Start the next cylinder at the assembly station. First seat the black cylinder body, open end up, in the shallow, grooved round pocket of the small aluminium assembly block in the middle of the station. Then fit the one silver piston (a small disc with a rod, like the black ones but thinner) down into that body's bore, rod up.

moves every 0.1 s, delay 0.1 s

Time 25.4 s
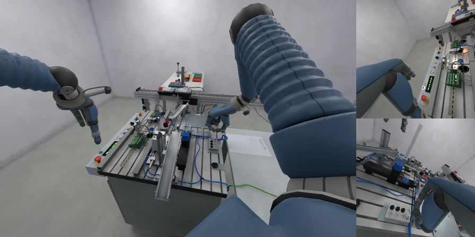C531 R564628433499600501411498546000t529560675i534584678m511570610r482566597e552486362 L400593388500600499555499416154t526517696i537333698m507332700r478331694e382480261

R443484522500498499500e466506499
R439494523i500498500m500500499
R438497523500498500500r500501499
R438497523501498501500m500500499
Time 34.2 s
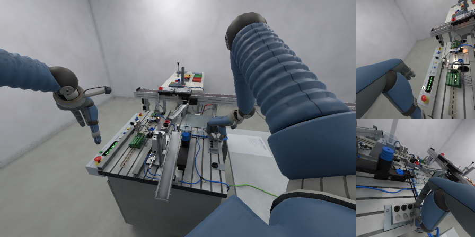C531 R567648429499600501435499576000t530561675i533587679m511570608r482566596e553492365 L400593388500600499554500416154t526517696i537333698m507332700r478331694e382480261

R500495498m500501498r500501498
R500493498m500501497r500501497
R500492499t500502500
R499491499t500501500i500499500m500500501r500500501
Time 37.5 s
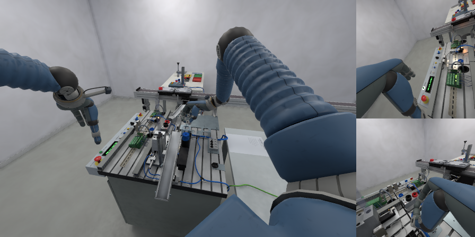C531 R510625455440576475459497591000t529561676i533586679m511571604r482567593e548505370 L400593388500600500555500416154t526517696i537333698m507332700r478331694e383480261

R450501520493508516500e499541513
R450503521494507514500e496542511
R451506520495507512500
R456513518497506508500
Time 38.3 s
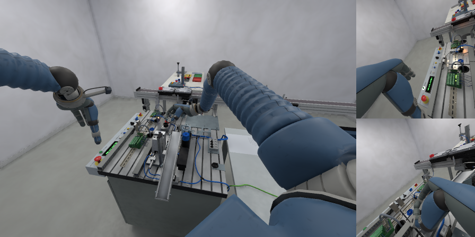C531 R480632468421556473468501595000t529561676i533586679m511571604r482567593e544529376 L400594387500600500555500416154t526517696i537333698m507332700r478331694e383480261

hold
hold
hold
Rt500502499i500499499m500500502r500500501
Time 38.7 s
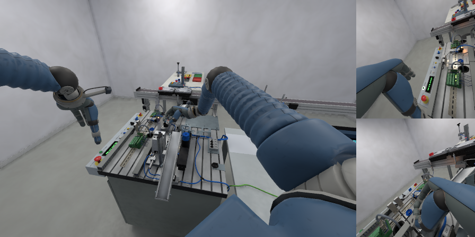C531 R479635468421556475470500595000t529561676i533586679m511571604r482567593e544530376 L400593387500600499554500416154t526517696i537333698m507332700r478331694e383480261

Rm500499504r500499502
R500498498501501500500t501502499r500499503
R501499498504502500500m500500503r500499503
R501501497506504500500
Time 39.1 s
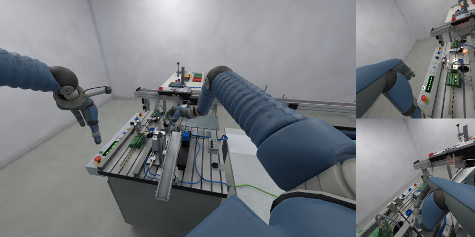C531 R479635469421556476471499596000t529561676i533586678m511570608r482566596e544529376 L400593387500600499554499416154t526517696i537333698m507332700r478331694e383480261

R502502496507505500500
R501502496506504500500
R501503497
R500504498
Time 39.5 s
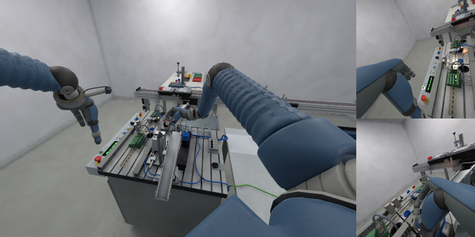C531 R479637468420557485476492597000t530561676i533586678m511571608r482566597e545527375 L400593387500600499554499416154t526517696i537333698m507332700r478331694e383480261

R500504498
R500503498
R500501498
R500500499m500500501
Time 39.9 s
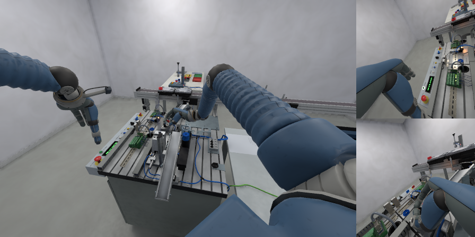C531 R479639468420558485475491597000t530561676i533586678m511571608r482566597e545528376 L400593387500600499554500416154t526517696i537333698m507332700r478331694e383480261

hold
R500498498
hold
hold
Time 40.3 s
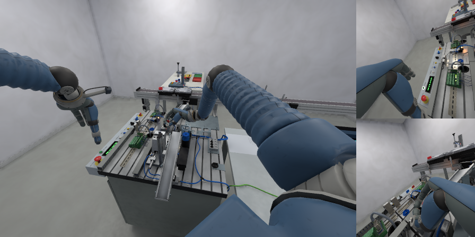C531 R479639469420558485475492597000t530561676i533586678m511571609r482566597e545529376 L400593387500600499554500416154t526517696i537333698m507332700r478331694e383480261

hold
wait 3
R500497499
hold
hold
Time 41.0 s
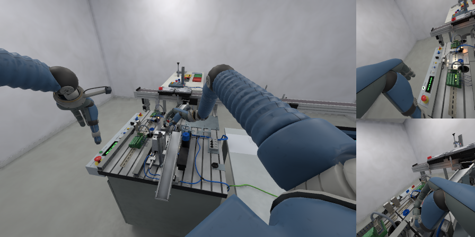C531 R479639468420558485475492597000t530561676i533586678m511571609r482566597e545528376 L400593387500600499554500416154t526517696i537333698m507332700r478331694e383480261

R500497498
hold
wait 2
Ri500499500
Rt500501500
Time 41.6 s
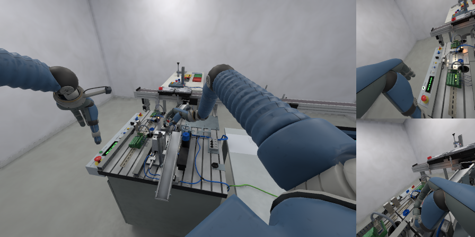C531 R479639468420558485475491597000t530561676i533586678m511571609r482566597e545528376 L400593387500600499554500416154t526517696i537333698m507332700r478331694e383480261

Rt500499500i500501500
Rt500497500i500502500
Rt500496500i499504500
Rt500494500i499508500m500500502r500500502
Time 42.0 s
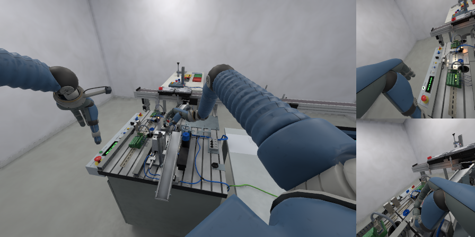C531 R479639468420558485475491597000t530560676i533587678m511571609r482566597e545528376 L400593387500600499554500416154t526517696i537333698m507332700r478331694e383480261

Rt500493500i499509500m500500503r500499505
Rm500500503r500499507
Rt499494501i499505500m499500503r500499506
Rt499499500m499500503r500499504
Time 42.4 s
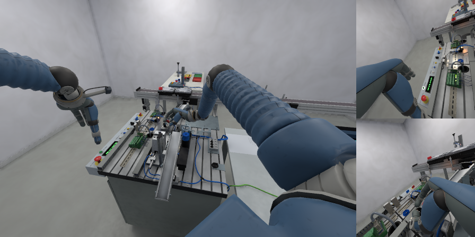C531 R479639468420558485475491597005t530553676i532596679m511571612r482565603e545528376 L400593387500600499554500416154t526517696i537333698m507332700r478331694e383480261

Ri500501500m499500504
Rm500500504r500500502
R500497498i500499500
R500495498m500500503
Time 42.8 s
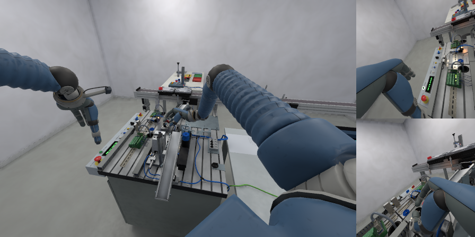C531 R479639468420558485475492597006t530552676i532598678m511570617r482565606e545528376 L400593387500600499554500416154t526517696i537333698m507332700r478331694e383480261

R500491498t500500501
R500482499t500501500
R500474498501500498500m500500501
R500467497502498492500
